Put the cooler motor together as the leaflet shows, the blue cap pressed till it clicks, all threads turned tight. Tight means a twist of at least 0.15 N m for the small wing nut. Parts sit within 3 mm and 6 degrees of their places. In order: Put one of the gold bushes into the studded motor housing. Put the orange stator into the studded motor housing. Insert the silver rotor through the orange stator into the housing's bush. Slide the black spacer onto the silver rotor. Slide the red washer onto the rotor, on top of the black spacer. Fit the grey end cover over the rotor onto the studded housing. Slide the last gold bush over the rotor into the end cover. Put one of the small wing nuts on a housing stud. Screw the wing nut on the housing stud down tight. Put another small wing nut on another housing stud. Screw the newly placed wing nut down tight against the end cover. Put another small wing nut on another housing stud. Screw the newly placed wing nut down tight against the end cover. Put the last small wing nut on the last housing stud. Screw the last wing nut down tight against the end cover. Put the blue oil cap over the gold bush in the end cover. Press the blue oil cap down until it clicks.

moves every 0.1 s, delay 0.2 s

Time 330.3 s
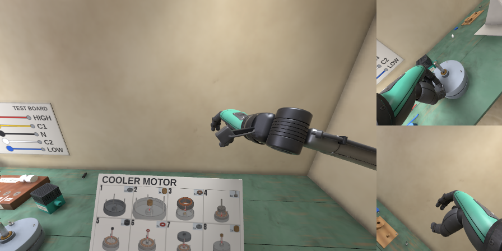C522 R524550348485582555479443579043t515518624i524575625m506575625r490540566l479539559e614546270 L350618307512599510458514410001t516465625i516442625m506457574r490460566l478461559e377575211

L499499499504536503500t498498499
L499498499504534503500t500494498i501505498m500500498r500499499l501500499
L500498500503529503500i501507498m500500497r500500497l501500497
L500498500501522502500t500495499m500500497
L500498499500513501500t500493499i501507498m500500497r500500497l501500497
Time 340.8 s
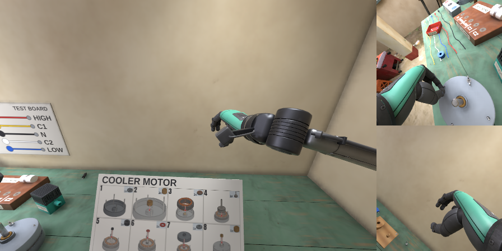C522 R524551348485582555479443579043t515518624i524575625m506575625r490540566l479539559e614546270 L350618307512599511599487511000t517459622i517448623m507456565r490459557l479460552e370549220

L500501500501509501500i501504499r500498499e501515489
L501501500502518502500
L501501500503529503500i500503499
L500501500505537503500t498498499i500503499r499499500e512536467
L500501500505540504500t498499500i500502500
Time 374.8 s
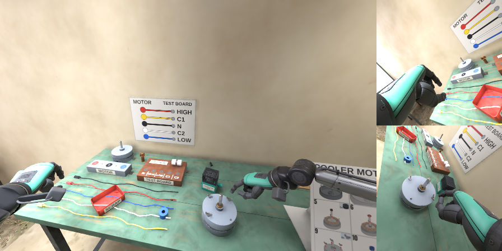C522 R556614339500600500436500577000t533578595i528610622m506540564r490538559l478538555e622548255 L394586337481582554528557423009t515471625i515437625m506456574r490460566l479461560e387592215

R495516501500500499500e497502507
R505509503
R512503505
R516500503i500498500
R515500497i500499500
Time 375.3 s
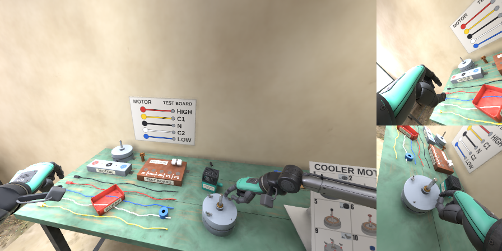C522 R552620340501600500436500577000t533578595i529612621m506540564r490538559l478538555e620549260 L394586337481582554528557423009t515471625i515437625m506456574r490460566l479461560e387592215

R511499490
R505499486
R498499485
R493499487
R494493492499499500500i502498501
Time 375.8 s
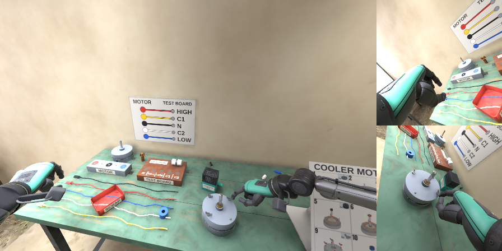C522 R558620337501600501436500577000t533578595i528611621m506540564r490538559l478538555e622549254 L394586337481582554528557423009t515471625i515437625m506456574r490460566l479461560e387592215

R495488498
R488490509
R481497518i503501499
R486506515i500501499
R496512507
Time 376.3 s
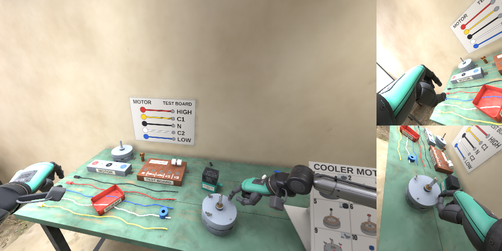C522 R553617337500600500436500576000t533578595i529609622m506540564r490538559l478538555e622548255 L394585337481582554528557423009t515471625i515437625m506456574r490460566l479461560e387592216

R507509504
R512503505
R515499502
R515499497i499499501
R512500491
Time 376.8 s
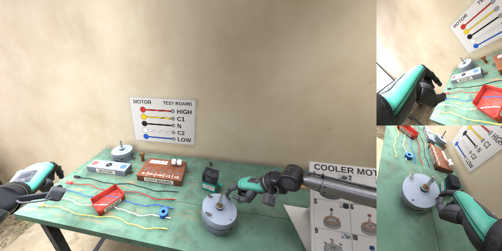C522 R554620341501600500435501576000t533578595i530611620m506540564r490538559l478538555e620549260 L394585337481582554528557423009t515471625i515437625m506456574r490460566l479461560e387592215

R507500486i498497502
R501500484i498495502
R495499485
R494494490i501493503
R494488497i502493502
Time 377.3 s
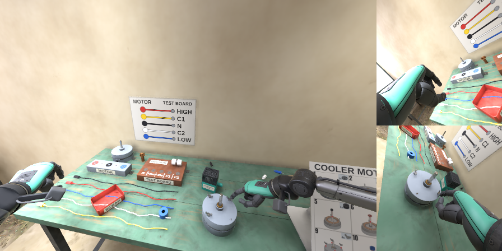C522 R557620335501600500436500577000t533578595i526614620m506540564r490538559l478538555e622549253 L394586337481582554528557423009t515471625i515437625m506456574r490460566l479461560e387592215

R488490509i502496501
R481497518i503500500
R486506514i501503499
R496512506i501503499e496499509
R506509504i500503499
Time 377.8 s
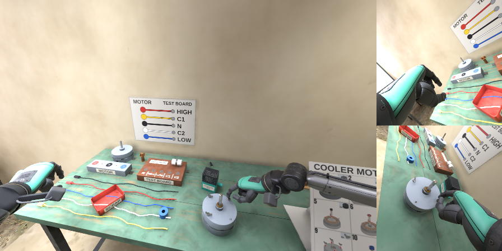C522 R551617339501600500435501576000t533578595i529607622m506540564r490538559l478538555e621549257 L394586337481582554528557423009t515471625i515437625m506456574r490460566l479461560e387592215

R512502506
R515500502
R515500497
R512500491i498498501
R508500486i498496501
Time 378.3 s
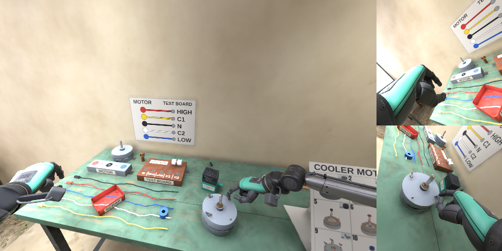C522 R555620341501600500435501576000t533578595i530612620m506540564r490538559l478538555e621549259 L394586337481582554528557423009t515471625i515437625m506456574r490460566l479461560e387592215

R501500484i498495502
R494499485i499494502
R493493490i501494502
R496488495i502495502
R498490498
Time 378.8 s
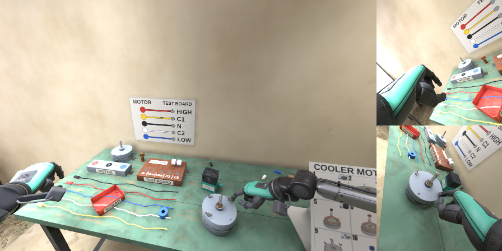C522 R556620334501600500436500577000t533578595i525610621m506540564r490538559l478538555e623549253 L394586337481582554528557423009t515471625i515437625m506456574r490460566l479461560e387592215

Ri502501500
Ri501503499
hold
R500500501
R495499505
R490499510
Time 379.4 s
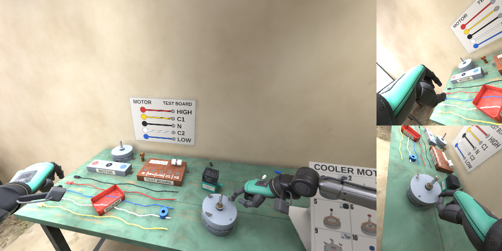C522 R556617334501600500435501576000t533578595i529609622m506540564r490538559l478538555e623548252 L394586337481582554528557423009t515471625i515437625m506456574r490460566l479461560e387592215

R488500513
R489501513
R493507508
R498512503
R505509503
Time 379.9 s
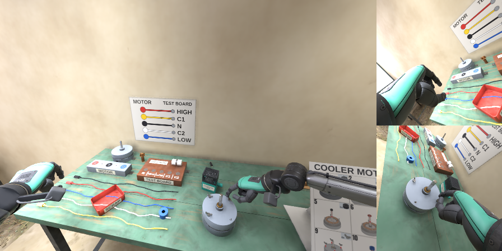C522 R551617339501600500435501576000t533578595i529610622m506540564r490538559l478538555e621549258 L394586337481582554528557423009t515471625i515437625m506456574r490460566l479461560e387592215

R511502506
R515500503
R516500497
R513500490
R507500486i498497501
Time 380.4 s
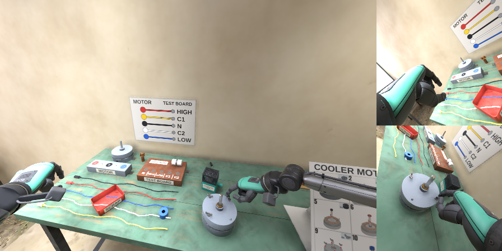C522 R554620341501600500435501576000t533578595i530611621m506540564r490538559l478538555e620549259 L394586337481582554528557423009t515471625i515437625m506456574r490460566l479461560e387592215

R499500484i499495502
R494499485
R494493490i501494502
R494488497
R488490509i503499500
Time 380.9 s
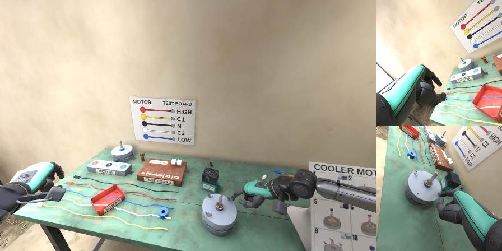C522 R557620335500600500436500577000t533578595i526611621m506540564r490538559l478538555e623549253 L394586337481582554528557423009t515471625i515437625m506456574r490460566l479461560e387592215

R482497519i502502500
R486507516i501503499
R496513507e496500509
R506509503
R512501505
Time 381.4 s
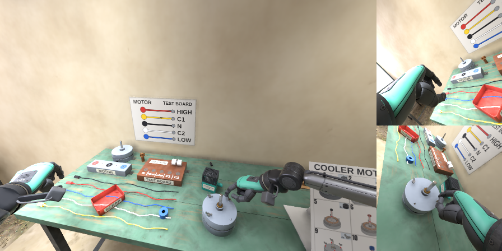C522 R551618339501600500435501576000t533578595i529609622m506540564r490538559l478538555e620549259 L394586337481582554528557423009t515471625i515437625m506456574r490460566l479461560e387592215

R514500502
R515500497
R512500491i498498501
R508500487
R500500485i498496502
